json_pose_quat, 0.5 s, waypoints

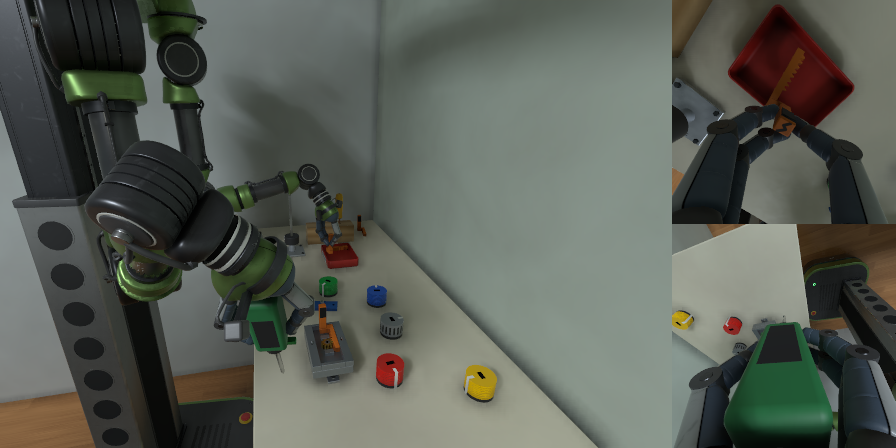R 324 -435 256, 8 37 -93, -100 9 -5, 36, tips 0 -27 145, 12 26 146, -12 26 146. L 476 266 83, 9 12 -99, 67 -75 -3, 1, tips 0 12 144, 12 -13 147, -12 1 142. Base. Camera 365 -823 538, 12 93 -34, 99 -12 0
{"right": {"position": [0.324, -0.435, 0.256], "rotation": [0.157, -0.667, 0.720, 0.113], "gripper": 0.036, "thumb": [0.000, -0.027, 0.145], "index": [0.012, 0.026, 0.146], "middle": [-0.012, 0.026, 0.146]}, "left": {"position": [0.476, 0.266, 0.083], "rotation": [0.038, -0.932, -0.355, -0.064], "gripper": 0.001, "thumb": [0.000, 0.012, 0.144], "index": [0.012, -0.013, 0.147], "middle": [-0.012, 0.001, 0.142]}, "base": [0.000, 0.000, 0.000]}

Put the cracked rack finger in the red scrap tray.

{"right": {"position": [0.324, -0.436, 0.257], "gripper": 0.021, "thumb": [0.000, 0.001, 0.134], "index": [0.012, 0.001, 0.137], "middle": [-0.012, 0.002, 0.138]}, "left": {"position": [0.478, 0.267, 0.051], "rotation": [0.034, -0.929, -0.355, -0.099], "gripper": 0.000, "thumb": [0.000, 0.001, 0.140], "index": [0.012, 0.005, 0.139], "middle": [-0.012, 0.002, 0.142]}}
